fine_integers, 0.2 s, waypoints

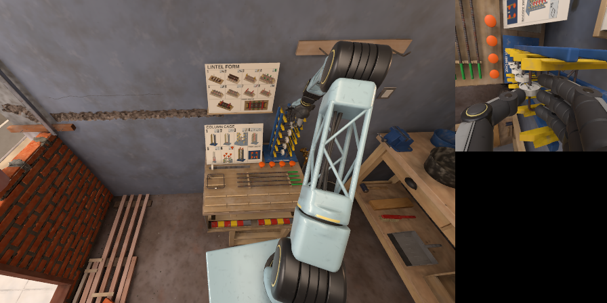R 835 -363 379, 32 -4 -95, 94 -11 32, 17, tips 0 -21 175, 30 19 178, 0 19 178, -30 19 178. Base. Camera 19 190 1080, 67 -11 -74, -16 -99 0
83534,-36342,37895,21503,19198,3103,1696,0,-2114,17524,3034,1901,17775,0,1911,17796,-3034,1879,17790,0,0,0

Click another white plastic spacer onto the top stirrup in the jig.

83509,-36362,37914,21548,19243,3046,0,0,-1085,17211,3034,1410,17665,0,1363,17686,-3034,1337,17679,-4,-1,-2
